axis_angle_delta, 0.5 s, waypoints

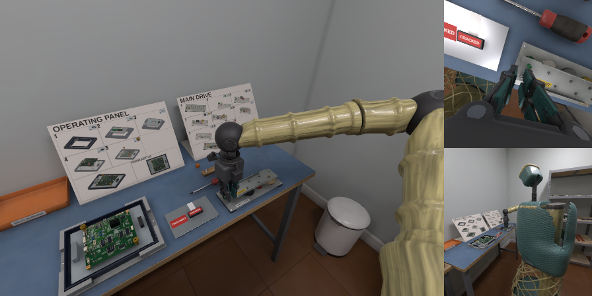R 578 -211 72, 1 0 -100, 29 -96 1, 14. Base. Head -20 35. Camera 132 -30 605, 77 -27 -58, -33 -94 0

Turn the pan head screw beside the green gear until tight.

position: -0.1 -0.3 0.0; rotation: 0.00 -0.01 1.00 42.7
base: 0.0 0.0 0.0
